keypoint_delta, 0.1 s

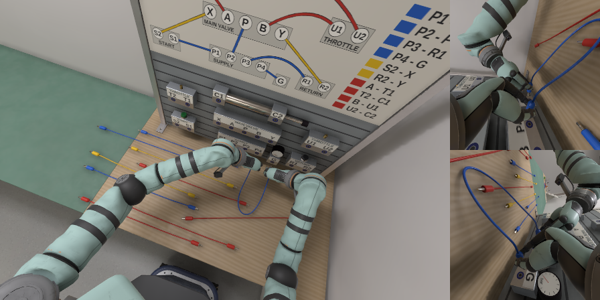R 257 731 329, 12 84 52, -95 -6 30, 2, tips 12 29 105, 14 50 106, 5 38 53. L 187 706 352, 28 83 48, -93 11 35, 3, tips 12 -28 105, 13 -49 105, 6 -38 53. Base. Camera 809, 9 86 50, 99 -11 0

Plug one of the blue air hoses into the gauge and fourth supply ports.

R505518508495493512504493509t502515495i502486495m500500501 L507516510502495507494496511t501488496i502512495m500500500 B500500500
